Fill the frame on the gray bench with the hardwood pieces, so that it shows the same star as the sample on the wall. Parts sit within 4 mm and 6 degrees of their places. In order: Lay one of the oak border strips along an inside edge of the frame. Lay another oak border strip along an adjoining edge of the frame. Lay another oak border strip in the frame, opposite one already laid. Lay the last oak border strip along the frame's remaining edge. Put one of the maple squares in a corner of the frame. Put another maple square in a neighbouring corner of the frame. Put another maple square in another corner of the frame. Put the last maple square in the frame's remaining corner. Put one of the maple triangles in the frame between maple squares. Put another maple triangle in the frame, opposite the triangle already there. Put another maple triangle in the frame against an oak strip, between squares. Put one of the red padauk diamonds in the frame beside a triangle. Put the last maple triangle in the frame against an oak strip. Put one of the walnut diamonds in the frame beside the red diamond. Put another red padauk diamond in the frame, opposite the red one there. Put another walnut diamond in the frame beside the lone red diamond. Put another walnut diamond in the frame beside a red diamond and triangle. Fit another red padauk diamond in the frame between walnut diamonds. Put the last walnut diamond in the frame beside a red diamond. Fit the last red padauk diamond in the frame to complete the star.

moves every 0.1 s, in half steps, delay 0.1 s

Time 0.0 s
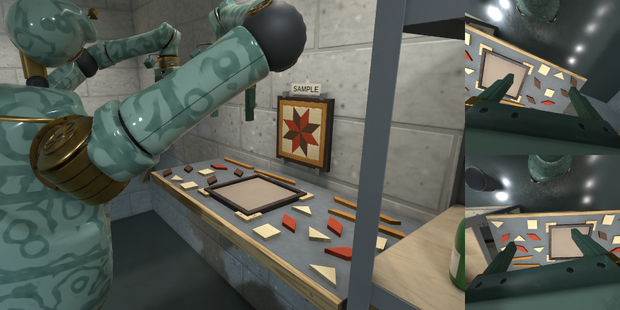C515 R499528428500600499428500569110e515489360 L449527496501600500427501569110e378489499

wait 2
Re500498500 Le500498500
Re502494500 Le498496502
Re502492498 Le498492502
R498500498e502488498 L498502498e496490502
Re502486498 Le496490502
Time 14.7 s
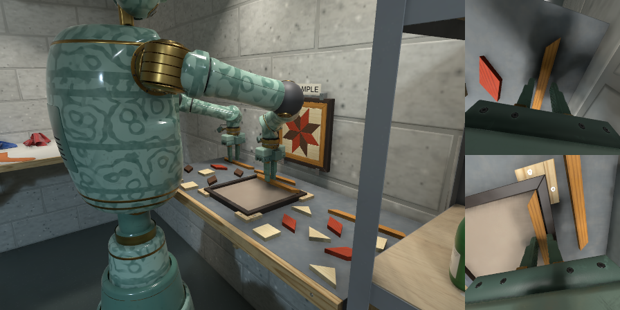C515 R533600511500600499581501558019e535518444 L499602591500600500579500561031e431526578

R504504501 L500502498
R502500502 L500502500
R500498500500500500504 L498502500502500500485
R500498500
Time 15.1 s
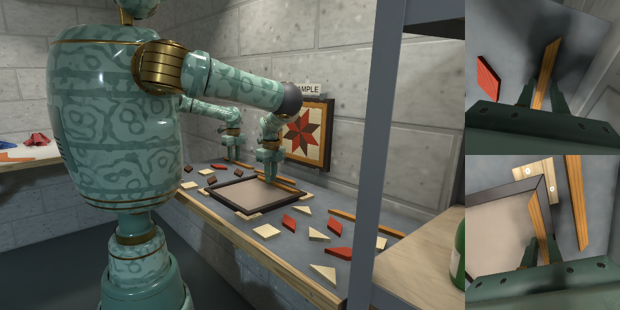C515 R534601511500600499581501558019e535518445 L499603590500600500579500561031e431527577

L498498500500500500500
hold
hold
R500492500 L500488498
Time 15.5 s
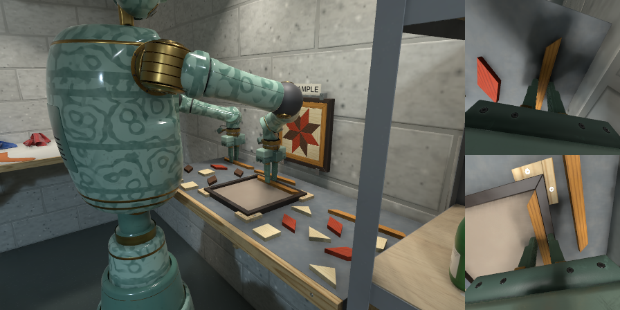C515 R534601511500600499581501558023e535518445 L499603591500600500579500561019e431527577

R500484498 L500476498
R508476487 L499462494500496500500
R521472471500498500508 L498456486500488500500
R541474444 L499458458500472500500e490474515
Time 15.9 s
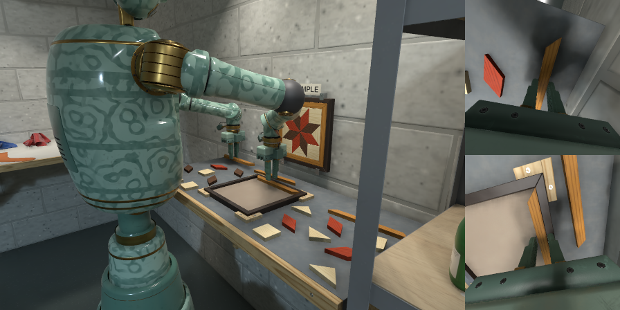C515 R535597510500600499581501558023e536517444 L499597590500600500578499563019e430525579

R557480422500496500500 L497468428500456500500
R567490407 L498482402500446500500
R572496402500496500500 L495492386498442500500
R572500402500496500500 L495498380498440500500
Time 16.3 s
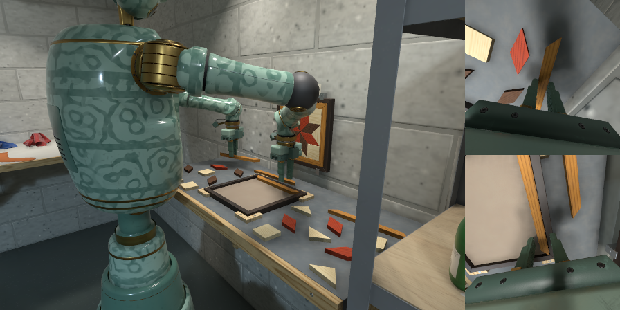C515 R547594494500600499580501560031e540512430 L498592574501600501554499584019e428521581

R572500402500496500500 L497500379498440500500
R572498400500496500500 L496500377498440500500
R574498400500496500500 L496498377498440500500
R574498402 L497498379498440500500
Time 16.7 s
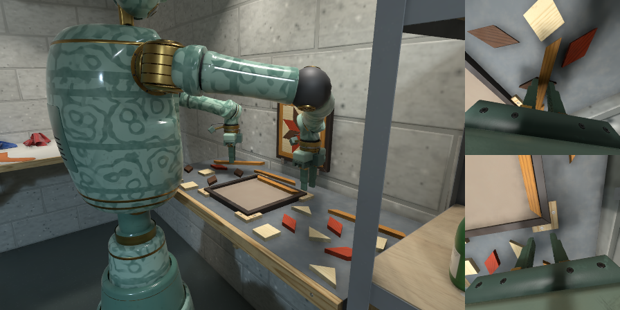C515 R562594473500600500578500563031e542510412 L498592549501600501514499599019e432521579

R572500402500498500500 L497500379498440500500
R572504402500496500500 L495502380498440500500
R570508404 L495506384498440500500
R564514415498496500500 L497510396498442500500
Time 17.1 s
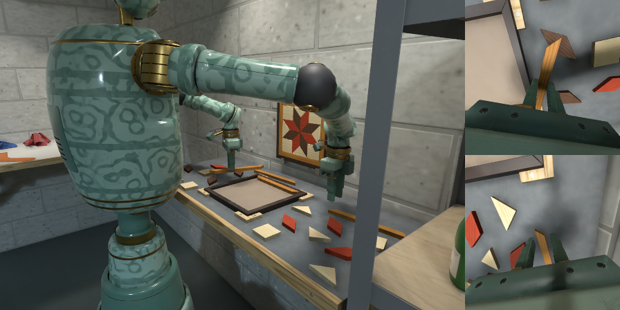C515 R577595453499600500576500565031e540508400 L497592524501600500471500596019e442521572

R551516429 L497512414500448500500
R533514456500498498500 L497512446500464500500
R515512478 L497510474498482500500
L497504492498492500500
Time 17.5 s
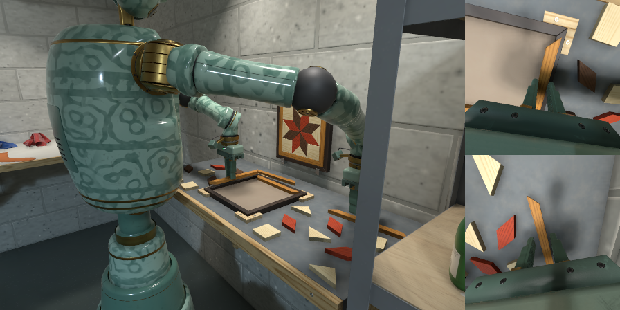C515 R587598440499600500575500566031e539510396 L497595509500600501443500582019e451522562

hold
hold
L500500500
hold
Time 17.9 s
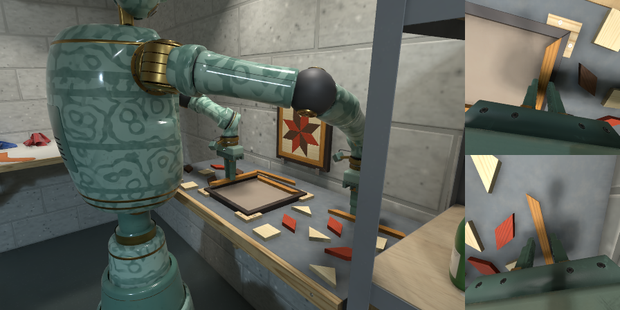C515 R587598440500600500575500566031e539511396 L496595509500600500441500581019e451523562

hold
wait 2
R500504500 L500504500
R500510500 L500508502500502500500
L500508502
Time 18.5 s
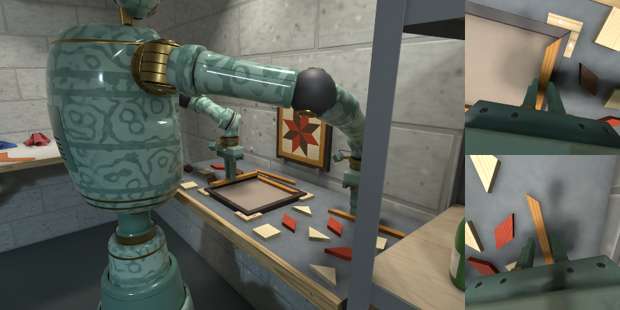C515 R587599440500600500575500566031e539511397 L497596509500600500441500581019e451523562

L500506502
L500504500
R498500498 L498504498
L500502498
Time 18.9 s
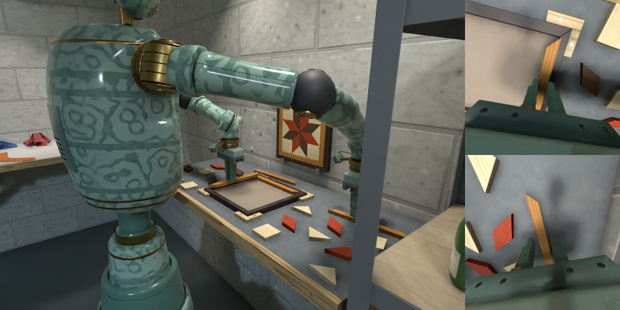C515 R587600440500600500575500566031e539511397 L497597509500600500442500581019e451524562

L502502498
R500506500 L502502498
R500514500 L500504498
R498514500 L498508500
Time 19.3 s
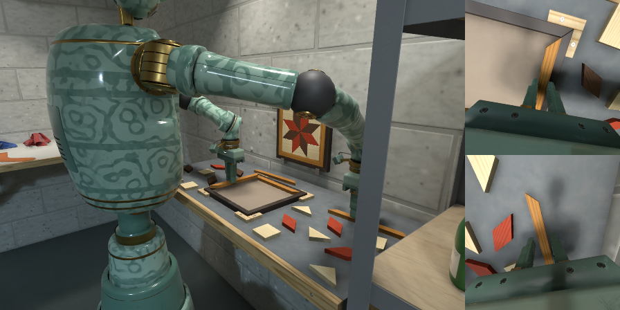C515 R587601440500600500575500566031e539512397 L497598509500600500442500581019e451524561

R500510500 L498510500
R500506500 L498508502
R498504500 L499504504
L499500504
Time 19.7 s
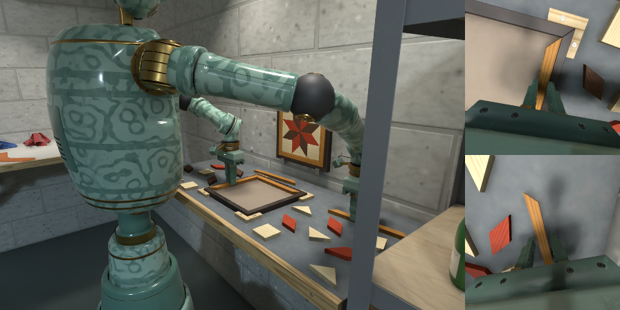C515 R587603440500600500575500566031e539513398 L497600509500600500442500581019e450526561

R500500500500500500486 L498498502500500500504
hold
hold
hold
R498498500500500500497
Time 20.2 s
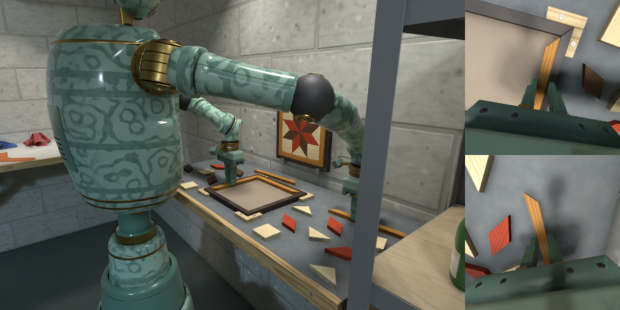C515 R587603440500600500575500566019e539513398 L497600509500600500442500581023e450526561

R498488500 L500494498
R498476500500498500500 L500486500500502500500
R494464501500494500500 L509476507500514498500
R483456506500486500500 L520472518502530498504
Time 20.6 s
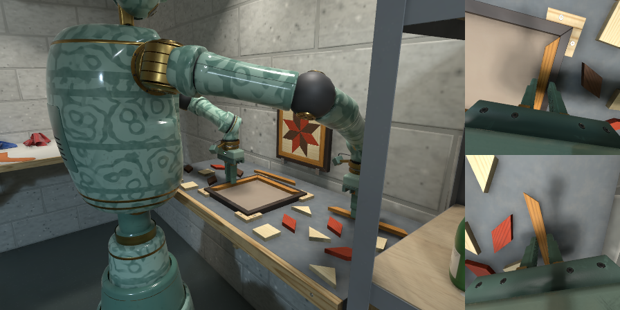C515 R587600440500600500575500567019e539512397 L497598510500600500443500582023e450525561

R454458518500464500500 L540474531501550496500
R425468532500440500500 L558478543503564494500
R397484543498428500500 L569488554505572491500
R380494552498422500500 L574496557507574491500
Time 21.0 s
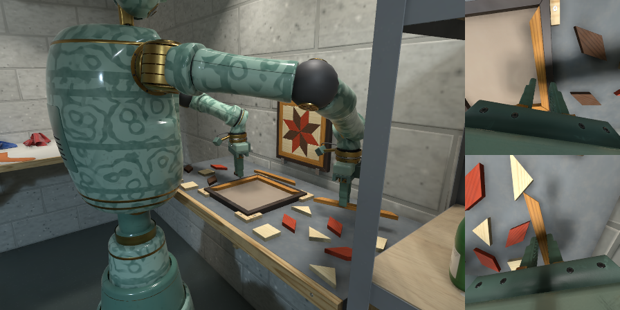C515 R576593445500600500551500586019e538507392 L507593517504600501478500597027e451522562

R372500555500420502500 L576500559507574493500
R370500553500420502500 L576500559509574493500
R370504553500420502500 L576504557509574493500
R372508553500420502500 L574508557511574493500
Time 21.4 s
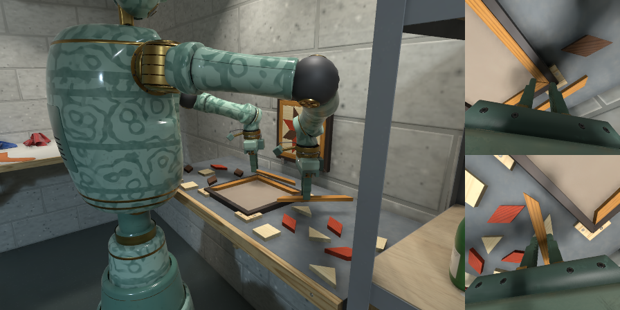C515 R550593456500600500497500600019e538505391 L522593529509600502530495595027e453523559

R387512549498424502500 L567514550511570493500
R406514540498432502500 L556518543511564493500
R439514524500452502500 L536516528507544495500
R469510510502474500500 L518512512505524495500
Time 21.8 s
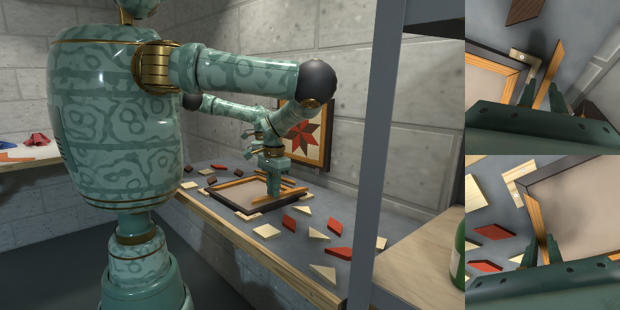C515 R528595465500600499448501585019e541507401 L535596539514599503570488570027e458525551

R488504504 L506506501
R496500501500498502500
L500500502500500500500
hold
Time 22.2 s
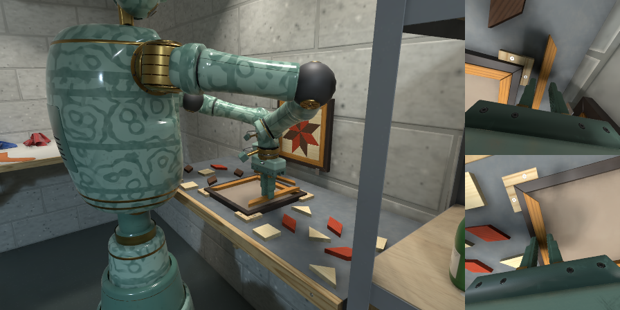C515 R526596466499600499442500581019e541507404 L536598539516599504574486565027e459526548

hold
hold
hold
R500502500 L500504500
R502506500500500498500 L502510500
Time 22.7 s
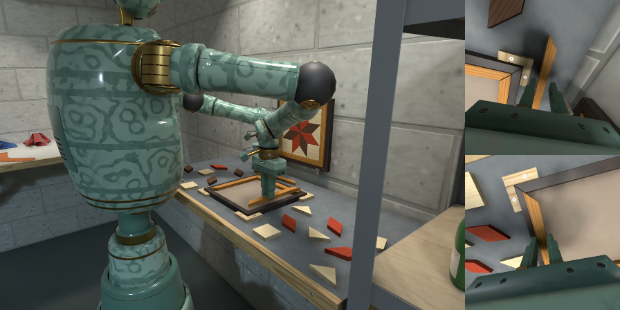C515 R526596466499600500442500581019e541507403 L536598540515599504575486565027e459526548

R502506500
R500504500
R500504498
R498504498
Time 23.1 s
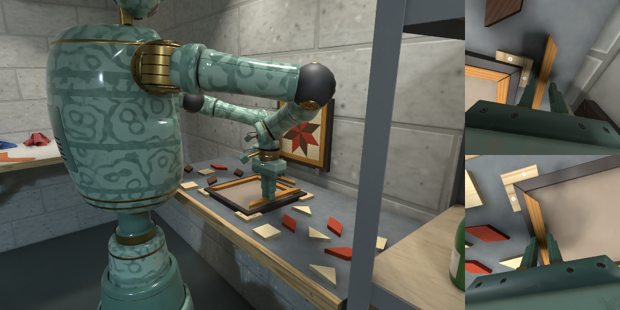C515 R526598466500600499442500581019e541508404 L537599540515599504575486565027e459526547

R498502500 L500500500
R498502502 L500502500
R498502502 L500508500
R498504500 L500512500
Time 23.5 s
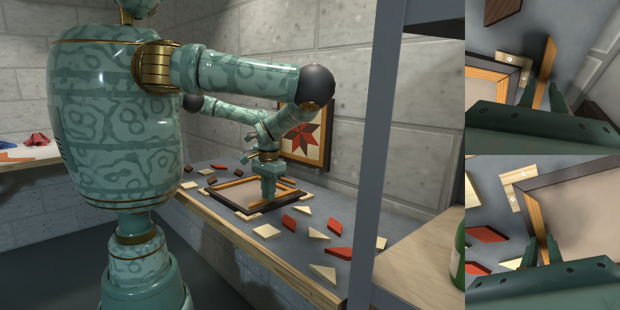C515 R526599466500600499442500581019e541509404 L537600540515599504575486565027e459526547

R498508500 L502514500
R500510500 L502510500
R502508500 L500506500
R502504498502500500500 L500504500
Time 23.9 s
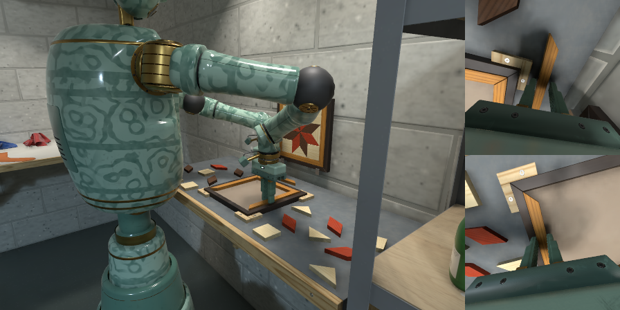C515 R526600466500600499442500581019e541510405 L537602540515599504574486565027e460527544

R502500498
R500498498500500500504 L500500498500500500490
hold
hold
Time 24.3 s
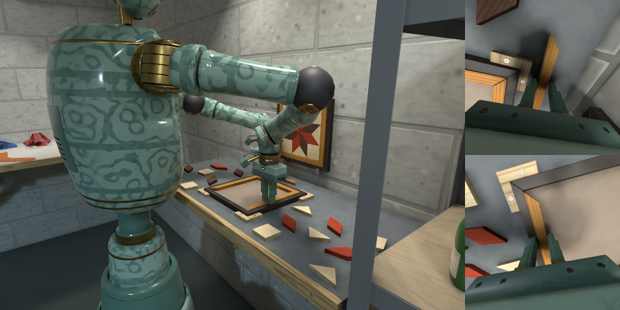C515 R526601466500600500442500581023e541510404 L537603540515599504575486565019e460528544

hold
R500498500 L498498500
R500492500 L498488500500500500497
R502486498500502500500 L498476500
R511476489500510500500 L498462496
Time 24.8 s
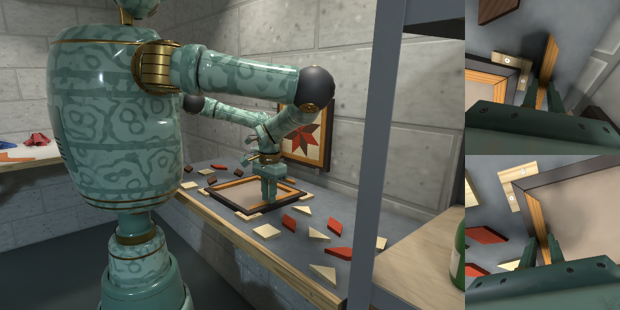C515 R527600466500600500442500581023e541509404 L537601540515599504575486565019e460527544

R525472475500520500540 L490456487
R550474451500536500540 L473458465500502500500e485480542
R572482430500546500526 L452468440500504500500
R586490416500552500500 L435482418500504502500
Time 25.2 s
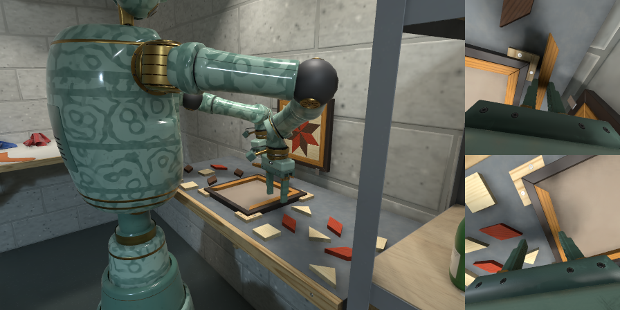C515 R534595459500600500458500591067e540506397 L534593535516599504575485565019e458524551

R592496414500552500500 L425494405498504502500
R594498411500552500500 L423500399498504502500
R594500411500552500500 L421502399500504502500
R594500411500554500500 L421502399500504502500
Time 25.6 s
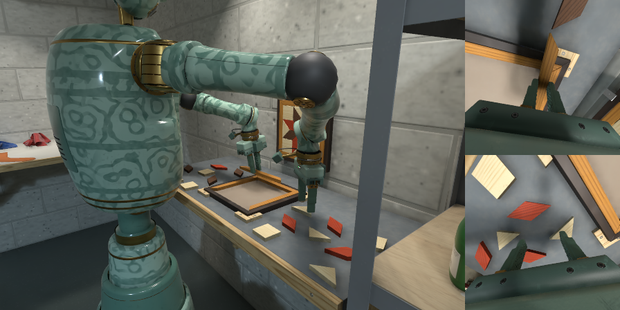C515 R553594441499600500495500600067e534504381 L519592516516599503577485563019e454524557

R594500411498554498500 L420502397498504500500
R594502411498552498500 L420504397498504500500
R590508414500552498500 L421508399500504502500
R581514423500550500500 L430512412500504502500
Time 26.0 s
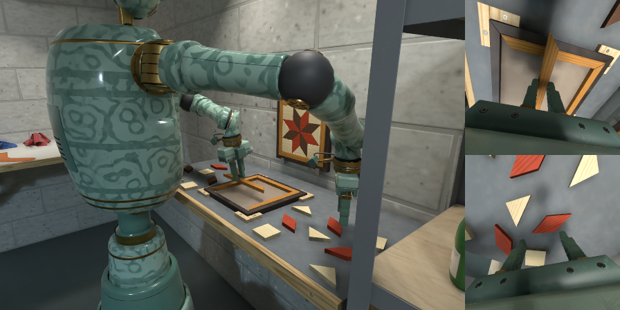C515 R573595422499600500533501595067e531504375 L503592495516599503578485560019e455526554

R569516437500544500500 L442516427500504502500
R544514462500530498500 L464514452
R520510483498516498500 L481510476
R505506495
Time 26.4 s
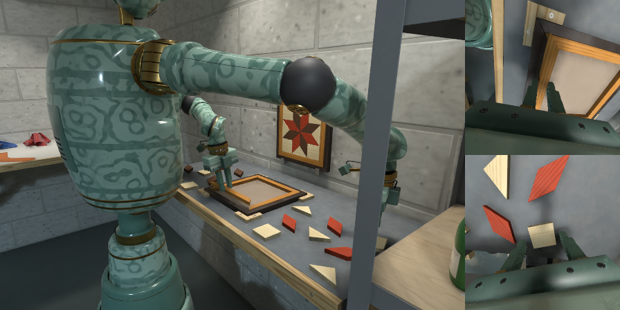C515 R585598411499600500557500582067e532506377 L493595482516599503579485559019e458528547

L498502498498502500500
hold
hold
hold
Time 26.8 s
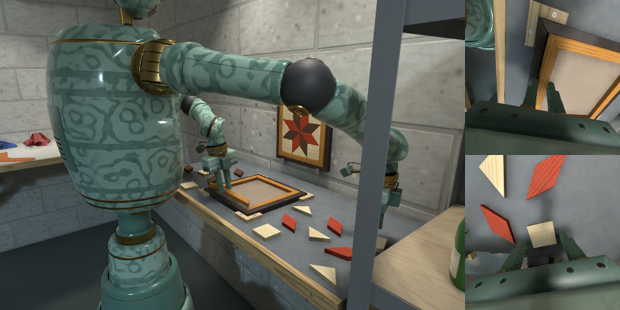C515 R585598410499600499558501581067e532507378 L493596482516599502580486558019e458529546

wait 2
R498504500 L498502498498500502500
R498510500 L498506498497500504500
L498506498
R500502500 L500504498
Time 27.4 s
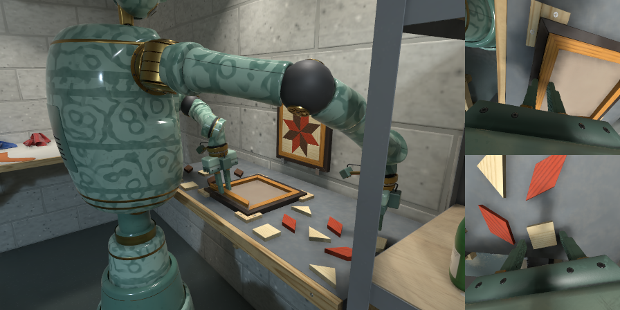C515 R585600410499600499558501582067e532507378 L492597482514599501580488559019e457530547

L500504500
L500504500
L500502502
R498500500 L502502502
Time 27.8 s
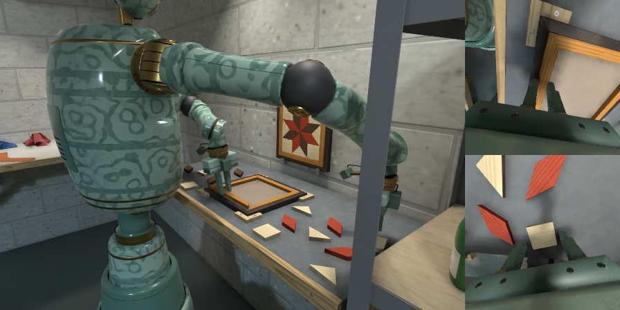C515 R585600410499600499558501582067e532508378 L493598481514599501580488559019e457530546

R498506500
R500514500 L500502500
R500514500 L498504500
R500512500 L498504500
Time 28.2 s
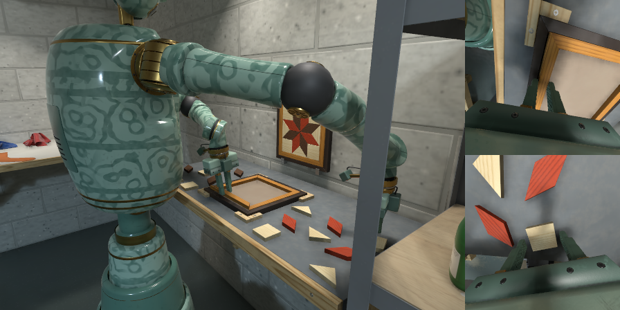C515 R585602410499600499558501582067e532508379 L493598482514599501580488559019e457531546

R498506500 L496502499
R498504500 L496502497
hold
R500500500
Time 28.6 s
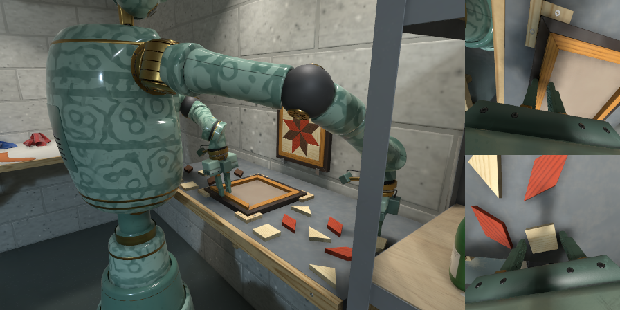C515 R585603410499600499558501582067e533509380 L492599482514599501580488559019e457531546

hold
R500498500502500500486 L498498498500500500504
hold
hold
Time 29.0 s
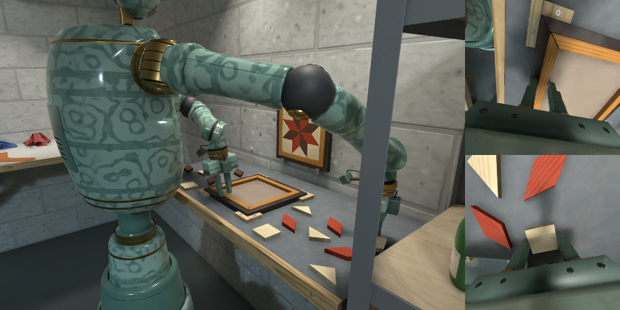C515 R585603410499600500558500582054e533509380 L492599481514599501580488559023e457531546

R498500500500500500497
R498494500 L500496502
R498484500 L500490502
R498470502 L497484506
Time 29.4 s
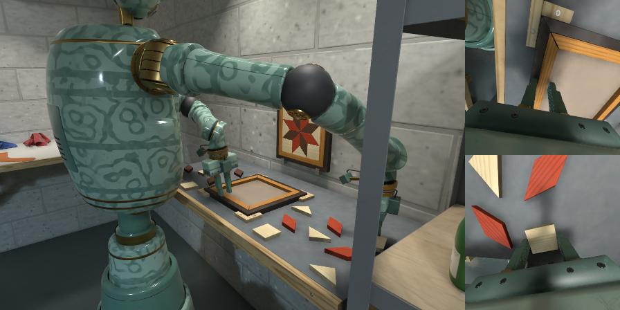C515 R585603410499600500558500582054e532509379 L492599481514599501580488559023e457531546

R495458505 L494478515
R480456515500504500500 L490476532498498502540
R459462529500508500500e491474479 L482478551499498504540
R441476546500508500500 L476486566499498504526
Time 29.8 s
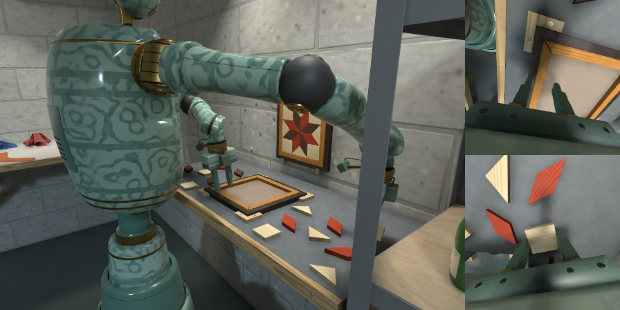C515 R582595413500600500559500581054e531506376 L491594486513599500580490559056e456528550

R427488558500510500500 L475494574501498504500
R419496563500510500500 L475500576501498504500
R417500563500510500500 L473500576501500504500
R418500565500510502500 L473500576501500504500
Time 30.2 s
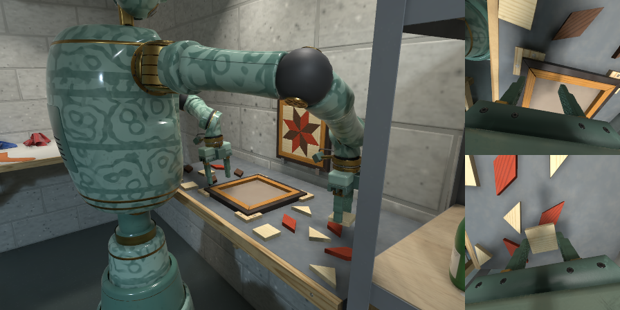C515 R567593424500600500565500576054e529503373 L486593501510599500579491560067e449526562

R418500565500510502500 L473500576501498506500
R418498565500510502500 L475500576501498506500
R417500563500510500500 L475500576501498504500
R417500563500510500500 L473500574501498504500
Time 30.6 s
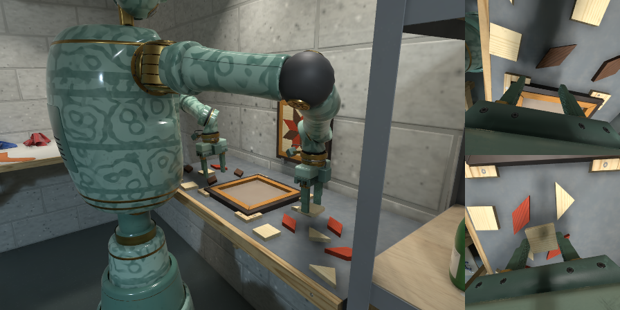C515 R551593438500600500570500571054e531504376 L481593517507600500579494561067e438523574

R418500565500510502500 L473500576501498504500
R420498565500510502500 L475500576501498504500
R420500565500510500500e523514557 L475500576501498504500
R417502563502510500500e522514566 L473502574501498506500
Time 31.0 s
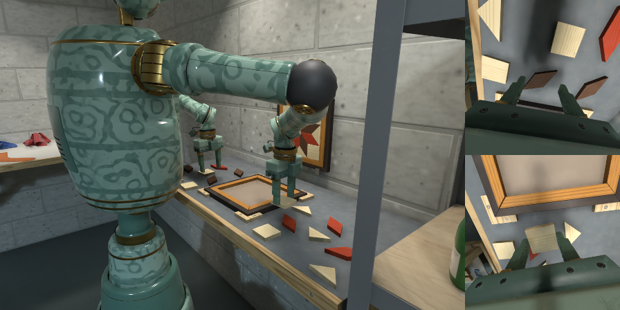C515 R534593451500600499575501566054e535507384 L476593533505600500579496562067e426520582

R417504563502510502500 L473506574
R423508558500510502500 L477510570501498504500
R434512551500510500500 L480516561501498504500
R452514538500508500500 L485516544
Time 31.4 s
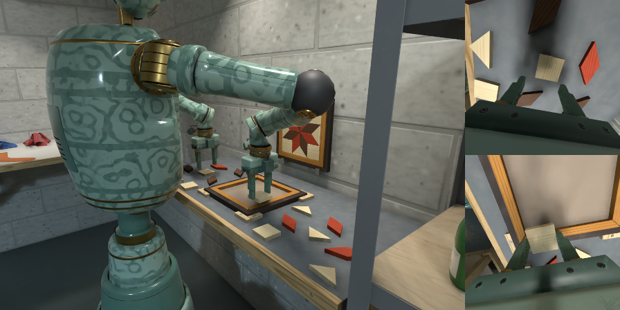C515 R517594464500600499580501560054e539512399 L471595548502600501578498563067e415518587

R473512522 L491514525
R489508507 L497508508
L498504502
hold
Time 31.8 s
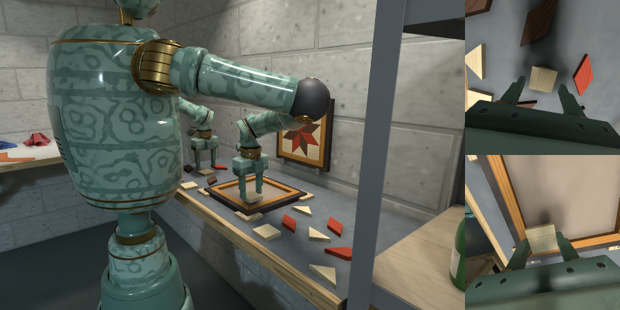C515 R512596468500600499581501558054e540515407 L469597552501600501578499563067e411519588

hold
hold
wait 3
R500502500 L500506498
R500506500 L500512498498500500500
